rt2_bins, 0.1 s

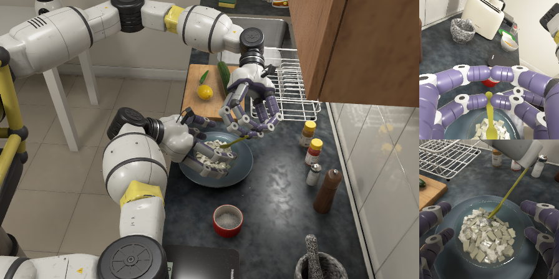R 713 242 88, 77 30 -56, 36 -93 0, 134, tips 29 -87 236, 29 73 235, -29 88 234, -29 -88 235. L 812 185 197, -8 -92 -38, -89 -10 45, 0, tips 29 13 210, 29 -9 210, -29 -14 211, -29 15 211. Camera 635 -623 987, 5 71 -71, 100 -4 2

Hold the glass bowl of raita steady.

0 128 128 128 128 128 128 87 128 128 128 128 128 128 128 128 128 128 128 128 128 128 128 128 128 128 255 128 128 128 128 128 128 128 128 128 128 128 128
